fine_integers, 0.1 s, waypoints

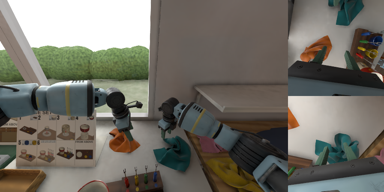R 599 -136 90, 0 -1 -100, 63 -77 1, 48. L 525 66 188, 2 -24 -97, -99 -11 1, 58. Base. Head 0 29. Camera 194 0 574, 88 0 -48, 0 -100 0
59872,-13615,8978,29530,10522,-57,4770,52520,6602,18759,22081,-19710,2626,5817,0,0,0,3,4978

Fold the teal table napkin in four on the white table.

59961,-13423,8419,29665,10192,-77,5070,52751,6063,17882,22135,-19709,2628,5817,-15,32,-6,-18,5003
